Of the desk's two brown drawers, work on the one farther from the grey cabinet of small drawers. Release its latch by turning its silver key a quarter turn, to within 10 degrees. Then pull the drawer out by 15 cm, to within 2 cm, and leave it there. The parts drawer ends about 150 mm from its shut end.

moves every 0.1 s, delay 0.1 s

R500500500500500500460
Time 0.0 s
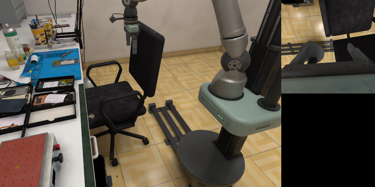C535 R488592482500600500470500596110e567499452

R499505494501496502460
R498512485502491505460
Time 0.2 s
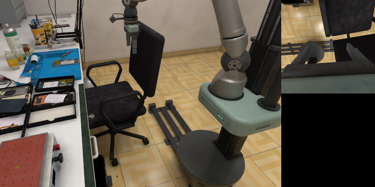C535 R488592481500600500470500595089e567499452

R496520473504485510460
R493528462506478514462
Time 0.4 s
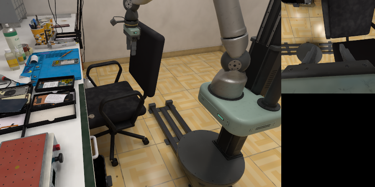C535 R487594478496600501464498593064e568499451

R492532456507474517500
R490532455508474520500
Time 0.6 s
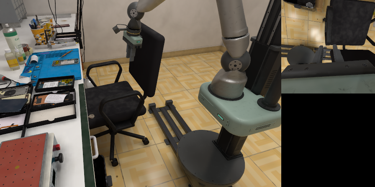C535 R486600470485599504450489586026e570497448

R490529458508476520500
R491525461508479519500
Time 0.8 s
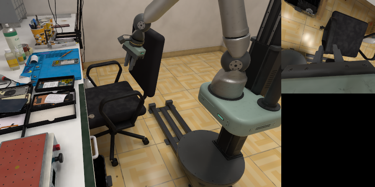C535 R483609458466594506434472570026e572496446

R491523465507482518500
R491521466506483517500
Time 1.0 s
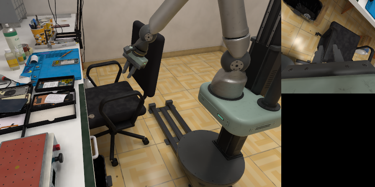C535 R481615450452588505429458557026e571497443

R491519468506484517500e479508475
R491517470506486517500e476511477
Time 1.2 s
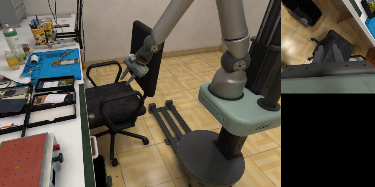C535 R479619442441581502428447545026e567498438

R489519469507485520500e466518476
R485522460508482525500
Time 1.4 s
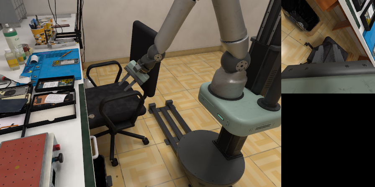C535 R477622437433575500431439538026e562500433

R481523455509481530500
R479522454508482532500
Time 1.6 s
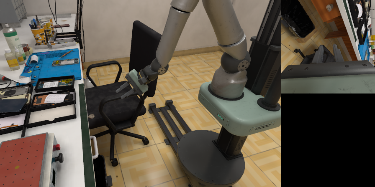C535 R473628426418557492443421521026e552506427

R477519456507484533500
R474515460506486533500
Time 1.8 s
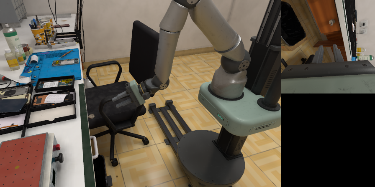C535 R468633416408536483462408509026e538519419

R475510469504489528500
R479504481502493521500
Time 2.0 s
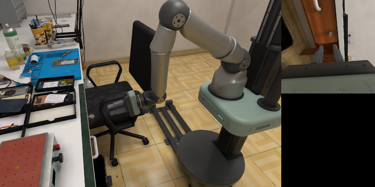C535 R462636408404515475484401502026e527534412

R486501491501496513500
R494500497
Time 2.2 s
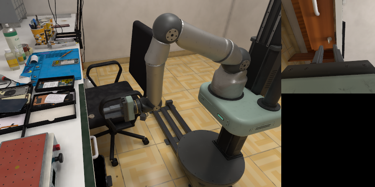C535 R458637404404502471498400500026e522545408

hold
hold
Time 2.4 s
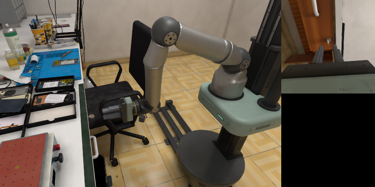C535 R458636404405500470500400500026e521547408

hold
R494500498
R488500496
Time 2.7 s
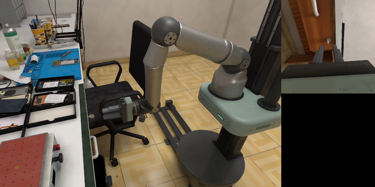C535 R458637404404500470500400500026e521547408

R483500495
R480500494499500500500
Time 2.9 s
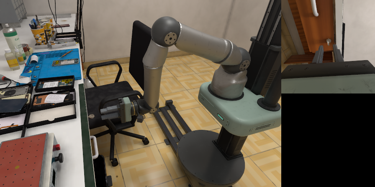C535 R455637403404500470500400500026e521547408

R479500493
R481500494
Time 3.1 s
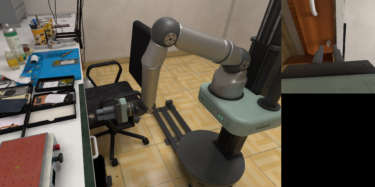C535 R450636402405500470500400500026e520548408

R485500495
R490500497
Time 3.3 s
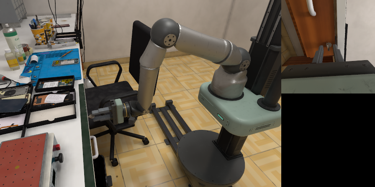C535 R447637401404500470500400501026e520548408

R495500498
hold
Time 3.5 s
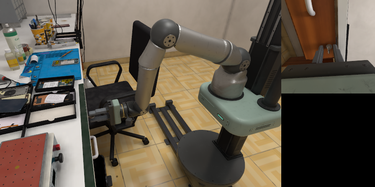C535 R444637400404500470500400501026e520549408

R500500500
hold
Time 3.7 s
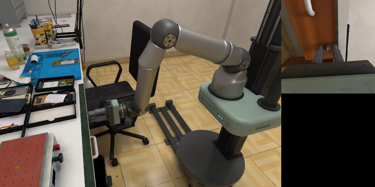C535 R443637400404500470500400501026e520549408

R500500500500500500473
hold
hold
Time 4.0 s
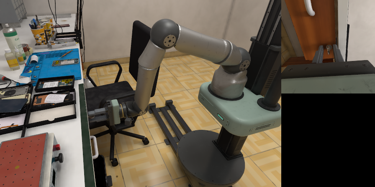C535 R443637400404500470500400501025e520549408

hold
R500501500499500500500
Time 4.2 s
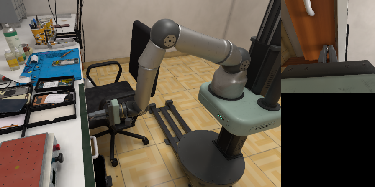C535 R443636400404500470500400501006e520549408

R500501500492500498500
R500501500483500495500
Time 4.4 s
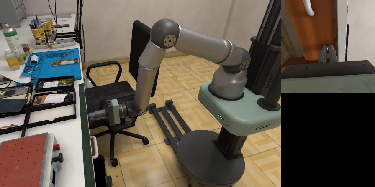C535 R443636400404500470499400503006e520549408

R500501500473500491500
R500501500465500489500e493498530
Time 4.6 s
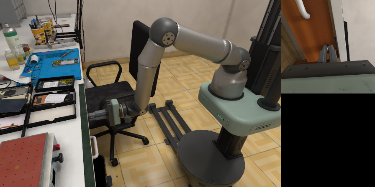C535 R443636399404500470494402519006e519548410

R500501500461500488500
R500501500460500487500
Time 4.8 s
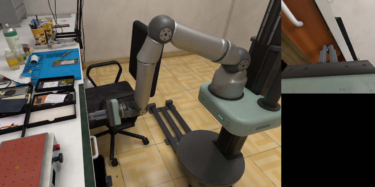C535 R443636399404500471486412545006e518548416

R500501500460500487500
R500501500461500487500
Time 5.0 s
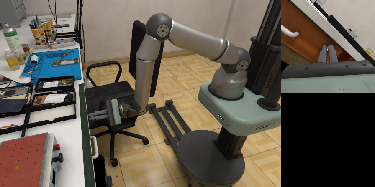C535 R443636399404500471479432570006e517548423

R500501500461499488500
R501501500462499488500
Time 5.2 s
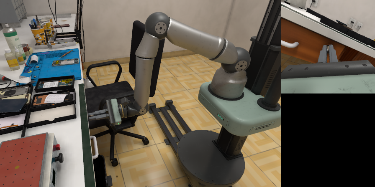C535 R443636399404500471474457587006e516548430

R500502500469499490500
R501502500478500493500e498506521
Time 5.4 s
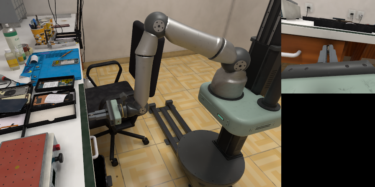C535 R443636399404500471471485595006e515549436

R500502500488500496500
hold
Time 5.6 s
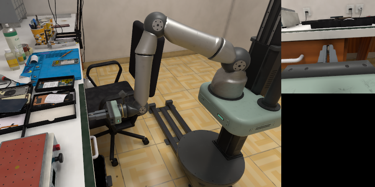C535 R443636399404500471471499596006e515550440

hold
R501502500500499500527
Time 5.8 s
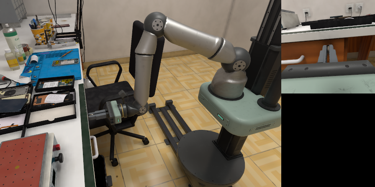C535 R443636399404500471471500596006e515550441

hold
R500501500500500500500
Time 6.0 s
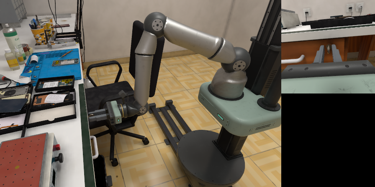C535 R443636399405500470470500595032e515550441

hold
R501500501
R511500503501500500500
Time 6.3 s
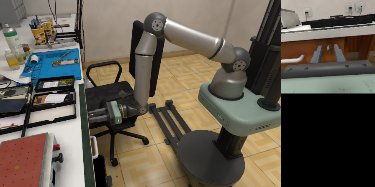C535 R443636399404500470470500596033e515550441

R522501503504500501500
R526504495516500505500
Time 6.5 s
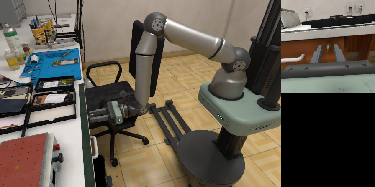C535 R445636400404500470470500596033e515550442

R526507483529500510500
R521507475536500512500
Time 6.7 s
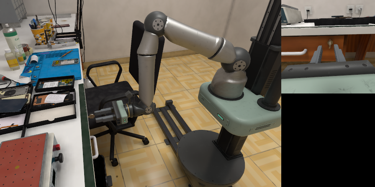C535 R451637399404500470471488595033e515549439

R514507472538500512500
R511507471538500512500
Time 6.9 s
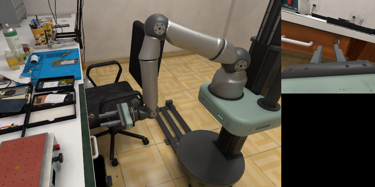C535 R455638395405500470472467590033e515550428

R510507470538500512500
R508507470538501512500e511505455
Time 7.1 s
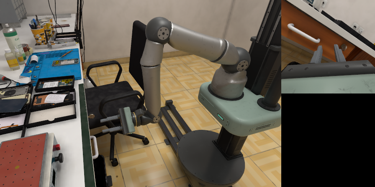C535 R459640387405500470477434572033e517550417

R505507470538501512500
R500507469537500511500
